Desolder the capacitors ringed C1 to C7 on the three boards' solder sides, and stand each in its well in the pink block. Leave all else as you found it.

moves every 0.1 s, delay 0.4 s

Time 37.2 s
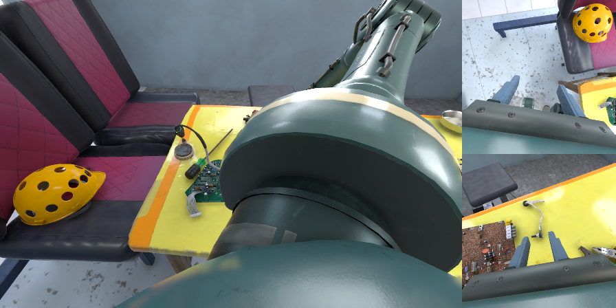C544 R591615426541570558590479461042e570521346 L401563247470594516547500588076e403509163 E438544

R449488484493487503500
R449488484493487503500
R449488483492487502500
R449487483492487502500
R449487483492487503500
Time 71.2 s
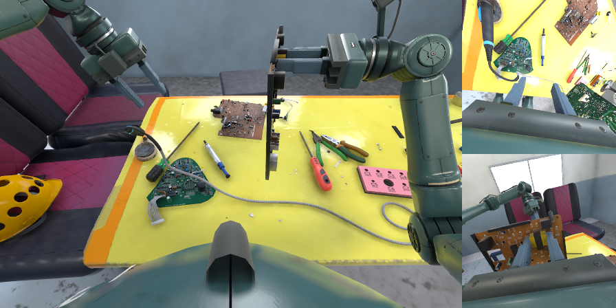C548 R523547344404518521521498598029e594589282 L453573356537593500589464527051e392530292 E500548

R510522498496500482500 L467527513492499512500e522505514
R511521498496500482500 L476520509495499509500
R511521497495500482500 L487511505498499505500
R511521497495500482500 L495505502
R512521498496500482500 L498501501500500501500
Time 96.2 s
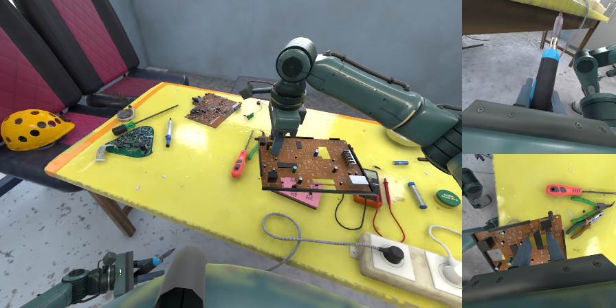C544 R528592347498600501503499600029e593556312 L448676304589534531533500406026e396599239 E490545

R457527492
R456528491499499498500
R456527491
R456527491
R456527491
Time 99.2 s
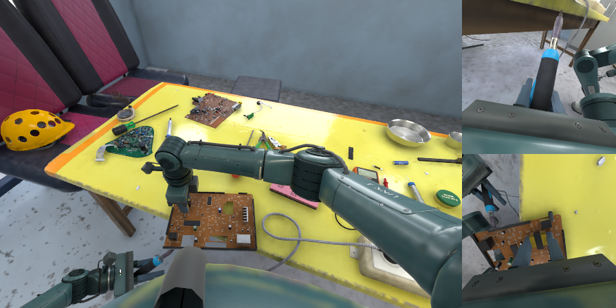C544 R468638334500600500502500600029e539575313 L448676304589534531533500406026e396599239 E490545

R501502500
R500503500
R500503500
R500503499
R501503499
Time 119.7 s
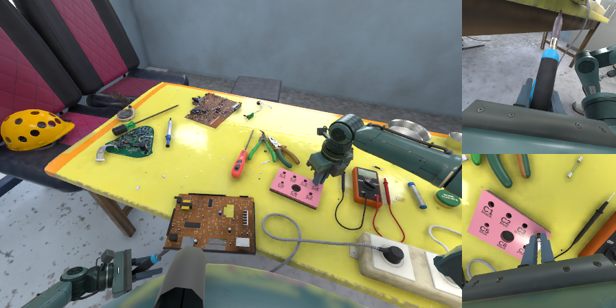C545 R569631349500600501594499534008e611565287 L445673302589534532534500406026e398598235 E490545

R500503500
R500503500
R500503500
R500503500
R500502500
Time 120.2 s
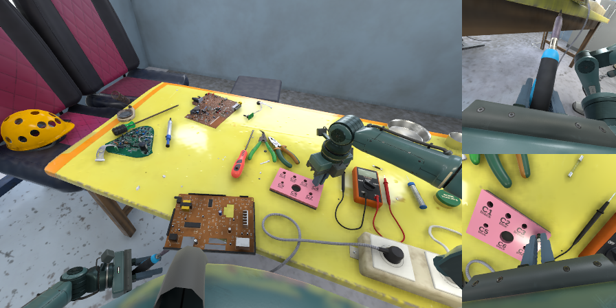C545 R569632349500600501594499534008e611565287 L445673302589534532534500406026e398598235 E490545

R500502500
R500503500
R500503500
R500500500
hold
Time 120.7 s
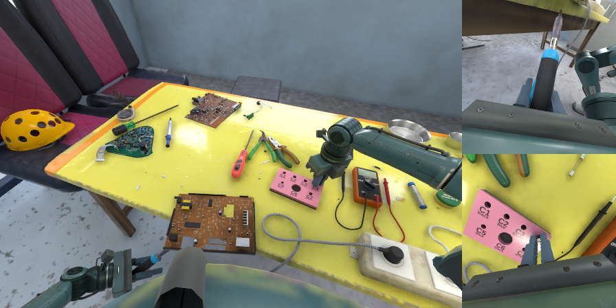C545 R569634349500600501594499534008e611566287 L445673302589534532534500406026e398598235 E490545

hold
hold
hold
hold
R500500500500500500511
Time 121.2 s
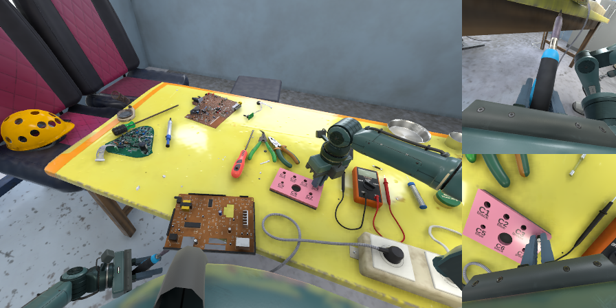C544 R570637352500600501594499534008e612569290 L447676305589534532534500406026e399602238 E490545

hold
hold
hold
R500498500 L503500498
R500493500 L510499494
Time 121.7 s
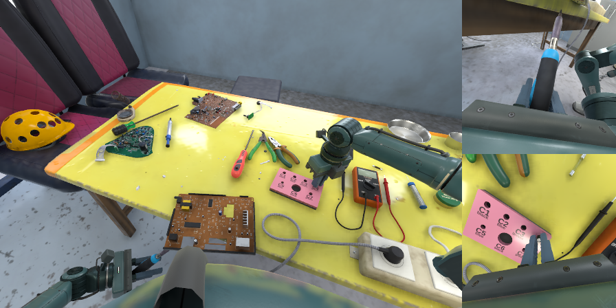C545 R569634349500600501594499534011e610566287 L445673302589534532534500406026e398598235 E490545

R498487499500501500505 L519498488
R493481496 L529498481
R483481491 L532498480
R470487486499501500500 L526498484500501500500
R459494481499502500500 L516499490
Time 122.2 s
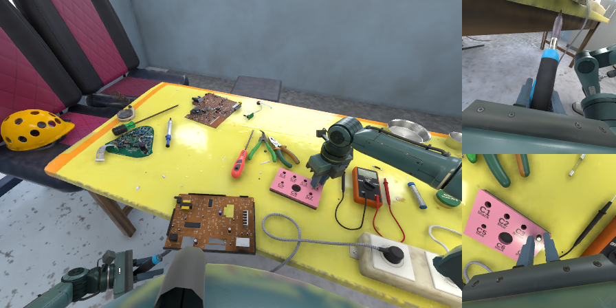C544 R570636351500600501594499534019e612569290 L449676304589534532534500406026e399602236 E490545

R452497477499503500500
R450499475499503500500 L502499499
R449500475499503501500
R449500475500503501500
R449500475500503500500
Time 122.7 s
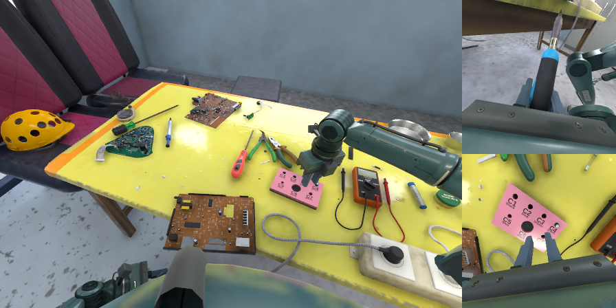C545 R554625341501600501595499531024e607567290 L461672293589534531533500406026e398599225 E490545

R449500475499503500500e466514515
R449499476499503500500
R450499475499502500500
R449500474499502500500
R449500475500503501500
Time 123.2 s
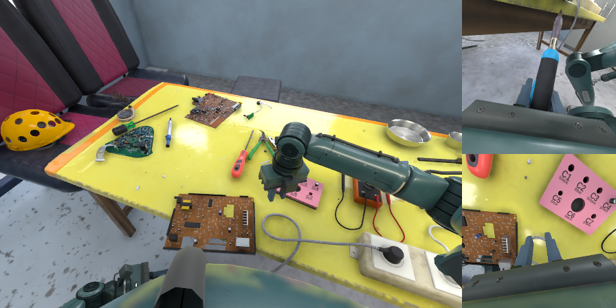C545 R529625329500600501597499526024e596575295 L461672293589534531533500406026e398599225 E490545

R449499475500503501500
R450499476499503500500e455500511
R452499477499503500500e456495511
R460499481
R471500485500501501500
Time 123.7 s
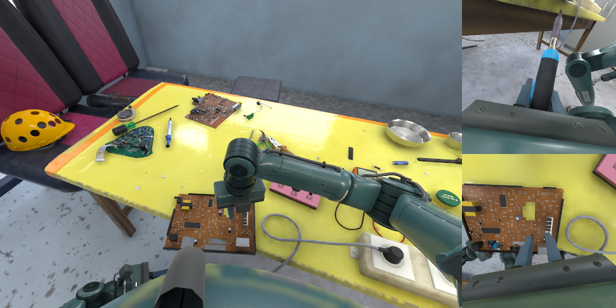C545 R501628314500600500598500520024e573586299 L461675291589534531533500405026e398603223 E490545

R483500491
R493500496
hold
hold
hold
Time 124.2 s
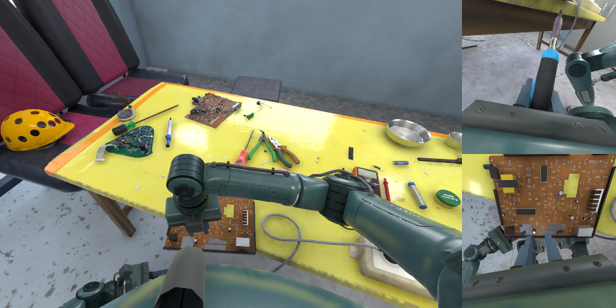C545 R478624305500600500599500516024e551583304 L461672293589534531533500406026e398599225 E490545

hold
R500501501
hold
hold
hold
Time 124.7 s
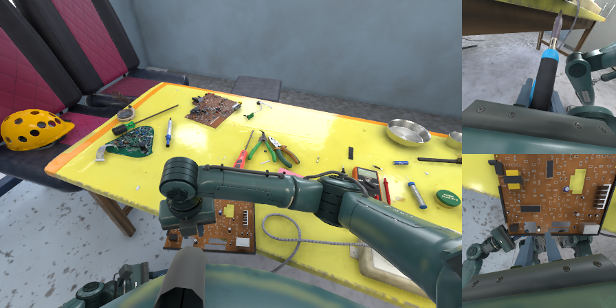C545 R477624304500600500599500516024e550583304 L461672293589534531533500406026e398599225 E490545

hold
hold
hold
hold
hold
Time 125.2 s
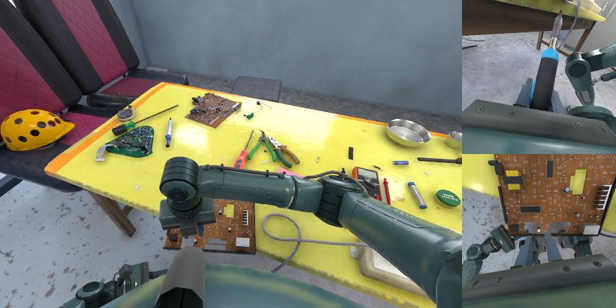C545 R477624304500600500599500516024e550583304 L461672293589534531533500406026e398599225 E490545

R500504499 L500498505
R500509499500500499500 L500496511
R500516500 L500494515500500501500e497497511
R499520500 L501493516e497496512
R500519500501500499500 L502492513
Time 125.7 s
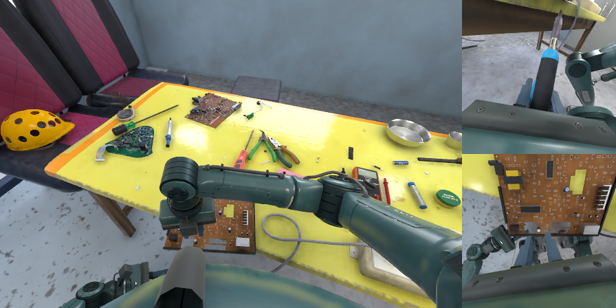C545 R477624304500600500599500516024e551584304 L461672293589534531533500406026e398599226 E490545

R500515500 L503493508
R499510500 L502495504
R500506500 L502497502
hold
hold
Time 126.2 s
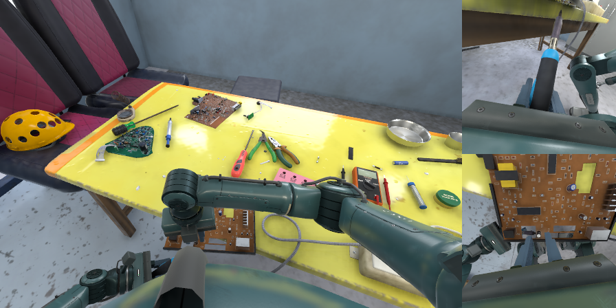C545 R477636302502600500599498516024e550589299 L462672298589535531533500405026e397602228 E490545

R500500500500500500476
hold
hold
hold
hold
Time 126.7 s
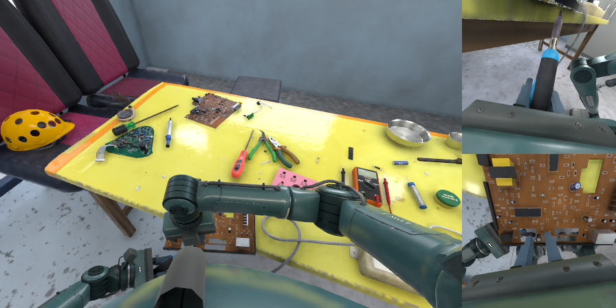C544 R477636307502600500599498517024e551588304 L463668304588535531533500406026e398599233 E490545

hold
hold
R500498500
R500497500
hold
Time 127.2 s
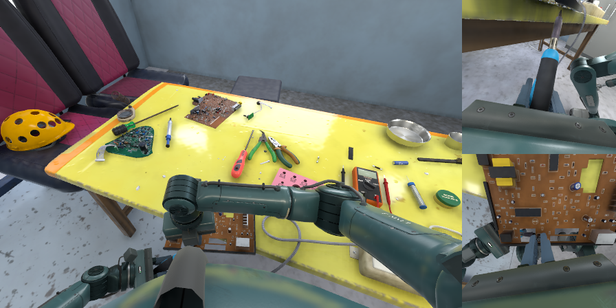C544 R477636307502600500599498517008e551588304 L463669304588535531533500406026e398599233 E490545

hold
hold
hold
hold
hold
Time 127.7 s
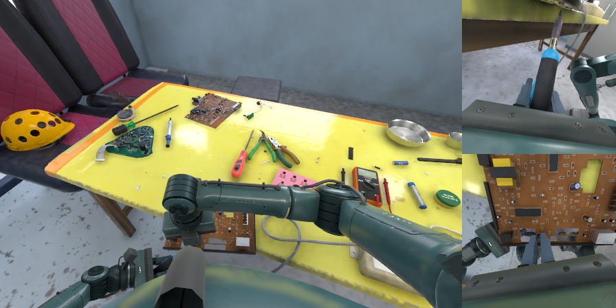C545 R477638302502600500599498516008e550590299 L462671299589535531533500406026e396602228 E490545

hold
R500499500
hold
L499499499
hold
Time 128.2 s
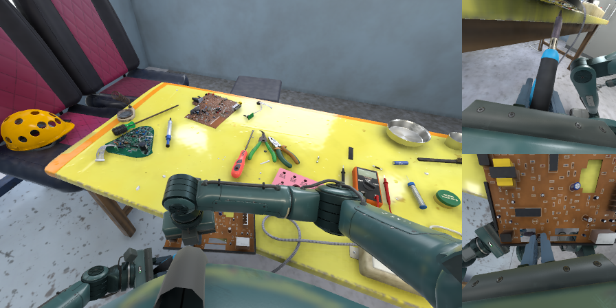C545 R477638302502600500599498516008e550590299 L462671299589535531533500406026e396602228 E490545

L499499500
hold
L500499500
L500499500
L500499500
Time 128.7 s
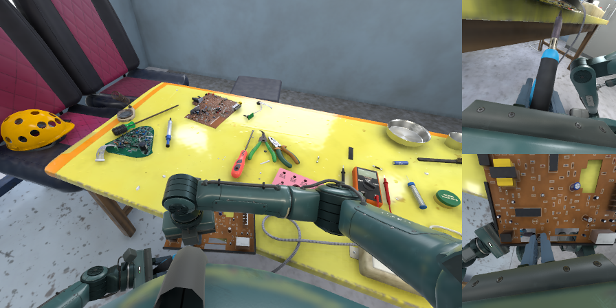C545 R477638302502600500599498516008e550590299 L462670299589535531533500406026e396601228 E490545

L500499500
L500499500
hold
L500499500
hold
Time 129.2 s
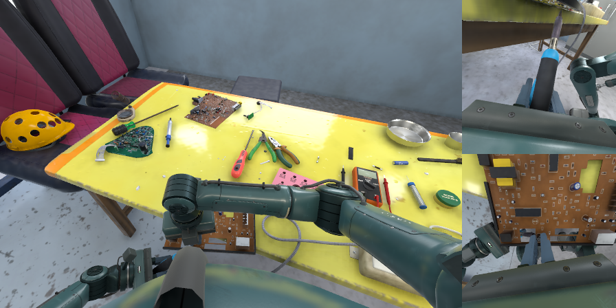C545 R477638302502600500599498516008e550590299 L462670299589535531533500406026e396601228 E490545

L500499500
L500498500
hold
hold
hold
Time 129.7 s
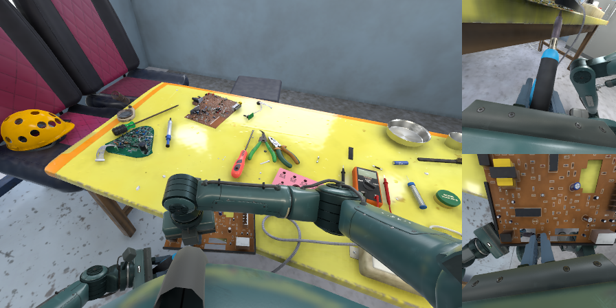C545 R477638302502600500599498516008e550590299 L462670299589535531533500406026e396601228 E490545

L500499499
hold
L500499500
L500499500
L500498500
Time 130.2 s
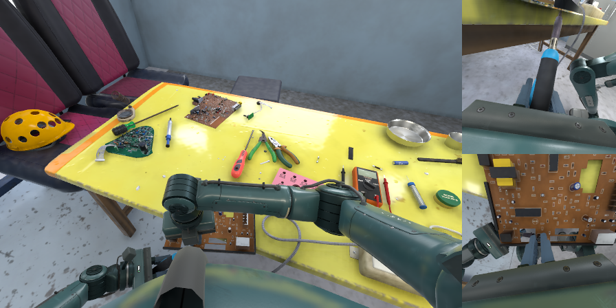C545 R477638302502600500599498516008e550590299 L462669299589535531533500406026e395601228 E490545

hold
R500500500 L500500500
hold
hold
hold
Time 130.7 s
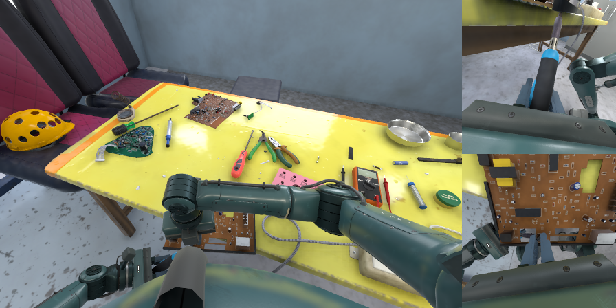C545 R477638302502600500599498516008e550590299 L462669299589535531533500406026e395600228 E490545

hold
hold
hold
hold
L500499500
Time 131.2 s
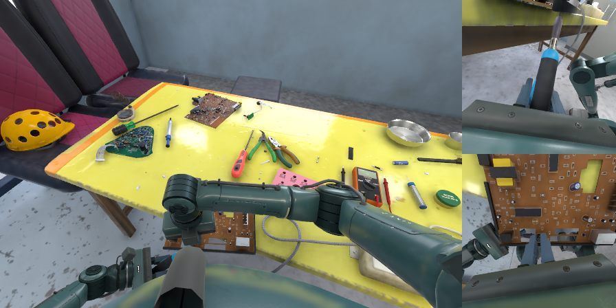C545 R477638302502600500599498516008e550590299 L462669299589535531533500406026e395601228 E490545

hold
hold
hold
hold
hold
